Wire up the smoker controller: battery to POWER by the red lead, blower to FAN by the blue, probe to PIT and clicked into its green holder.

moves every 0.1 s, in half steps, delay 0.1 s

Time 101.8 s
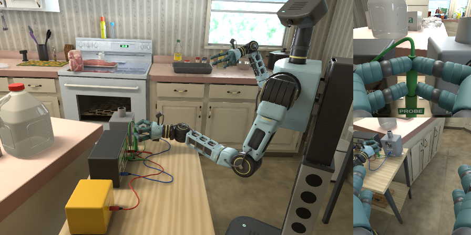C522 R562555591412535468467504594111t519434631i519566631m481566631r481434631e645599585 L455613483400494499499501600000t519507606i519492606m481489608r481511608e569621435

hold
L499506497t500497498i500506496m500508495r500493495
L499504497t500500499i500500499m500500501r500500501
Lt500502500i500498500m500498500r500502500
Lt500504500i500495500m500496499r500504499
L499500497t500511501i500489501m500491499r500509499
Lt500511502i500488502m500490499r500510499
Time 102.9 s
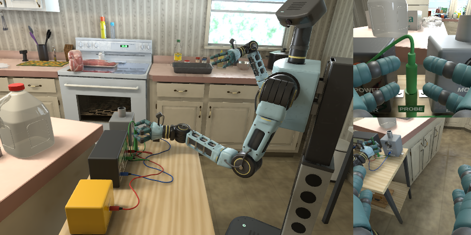C522 R562555591412536468468504594111t519434631i519566631m481566631r481434631e645599585 L456614482400495499498501600024t519519608i519480608m481477608r481521608e570621434

L562500497
L581494492m500501500
L594478476
L600462461
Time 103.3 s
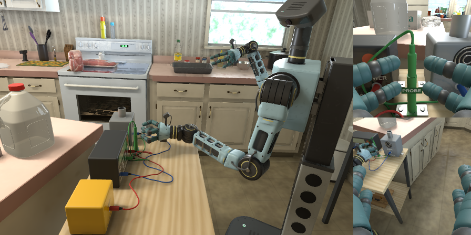C522 R562555591412536468467504594111t519434631i519566631m481566631r481434631e645599585 L465614482400495499499501600024t519520609i519480609m481479609r481521609e577622432

L601450448
L598446445
L584450452e566484449
L566460460
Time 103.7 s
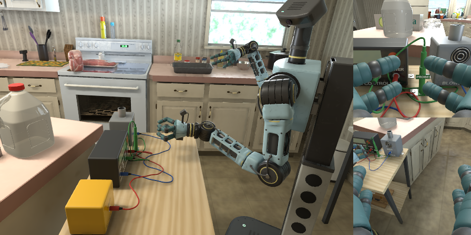C522 R562555591412535468467504594111t519434631i519566631m481566631r481434631e645599585 L483606475400495499499501600024t519520609i519480609m481480609r481521609e592621423

L538476475
L519488486
hold
hold
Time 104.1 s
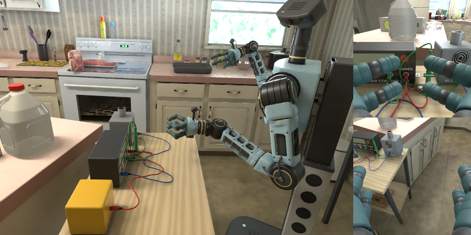C522 R562555591412536468467504594111t519434631i519566631m481566631r481434631e645599585 L492601470400495499499501600024t519520609i519480609m481480609r481521609e599619417

hold
hold
hold
hold
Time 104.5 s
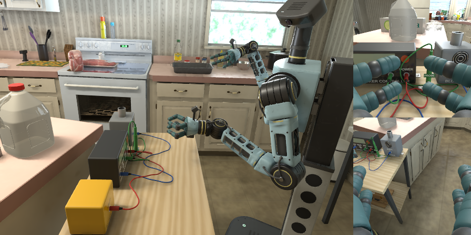C522 R562555591412536468467504594111t519434631i519566631m481566631r481434631e645599585 L492601470400495499499501600024t519520609i519480609m481480609r481521609e599619417

hold
hold
hold
hold
